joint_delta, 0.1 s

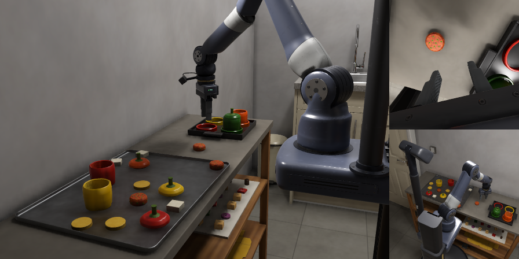R joints 23 41 86 0 53 -61, 492 -179 120, 0 0 -100, 63 -78 0, 48. Torso joints 580. Base. Camera -5 1082 461, 38 -88 -28, -92 -39 -3

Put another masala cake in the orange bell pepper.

R486513508500480599509 B500500500
